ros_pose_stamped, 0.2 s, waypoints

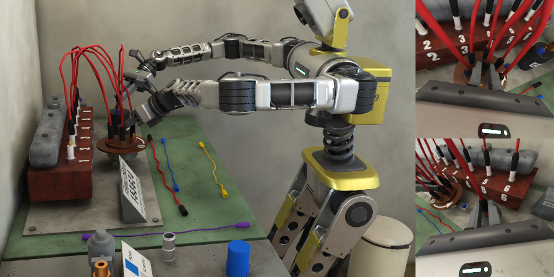R 622 -311 162, 64 60 -48, 69 -73 2, 15. L 605 -77 136, 73 -34 -59, -44 -90 -2, 15. Base. Camera 571 1270 608, -15 -92 -35, -99 14 4
right_pose: {position: {x: 0.6216, y: -0.3112, z: 0.1618}, orientation: {x: -0.798, y: -0.323, z: -0.476, w: 0.182}}
right_gripper: {position: 0.0154}
left_pose: {position: {x: 0.6045, y: -0.0775, z: 0.1363}, orientation: {x: 0.868, y: -0.205, z: 0.442, w: 0.093}}
left_gripper: {position: 0.0155}
base: {forward: 0.0000, left: 0.0000, turn_left: 0.000}

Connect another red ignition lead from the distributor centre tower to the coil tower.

right_pose: {position: {x: 0.6220, y: -0.3111, z: 0.1273}, orientation: {x: -0.809, y: -0.327, z: -0.454, w: 0.182}}
right_gripper: {position: 0.0005}
left_pose: {position: {x: 0.6041, y: -0.0787, z: 0.1068}, orientation: {x: 0.878, y: -0.208, z: 0.421, w: 0.091}}
left_gripper: {position: 0.0004}
base: {forward: 0.0001, left: 0.0000, turn_left: 0.000}
